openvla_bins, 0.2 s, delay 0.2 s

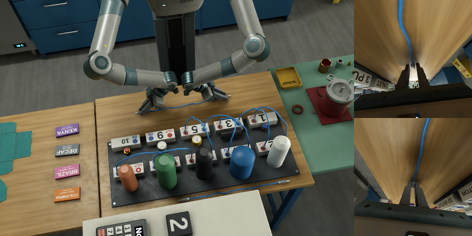R -178 -35 1826, -55 53 65, 17 83 -54, 13. L 242 -113 1852, 71 23 66, -23 -81 54, 22. Base. Camera 2326, -5 -54 -84

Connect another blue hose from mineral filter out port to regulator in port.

128 128 128 128 128 128 0 128 128 128 128 128 128 0 128 128 128
